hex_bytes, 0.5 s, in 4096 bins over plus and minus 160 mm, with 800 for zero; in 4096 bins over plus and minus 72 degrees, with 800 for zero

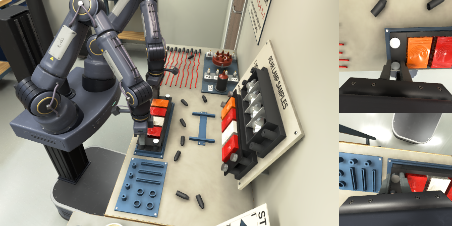R -91 704 623, -1 100 0, -5 0 100, 21. L -47 704 905, 0 100 0, -26 0 -97, 21. Base. Camera 773, 1 67 74, 100 -2 0

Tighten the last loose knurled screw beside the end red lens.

8098048017FE7FB809AD2800801800807803802AD3800800800
